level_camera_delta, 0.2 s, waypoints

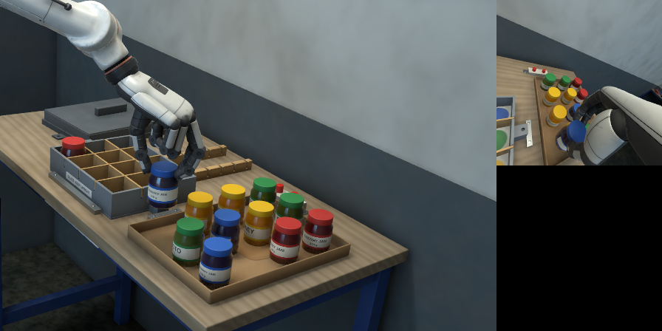R -101 528 1253, 4 100 0, 100 -4 -9, 43, tips 21 33 176, 34 97 178, 9 98 178, -14 60 80, -31 59 72. Base. Camera 690, 4 38 93, 99 -12 0

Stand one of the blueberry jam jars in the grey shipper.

R481478534499499501486t501518496i499491498m500490497r500502499l501499500 B500501500
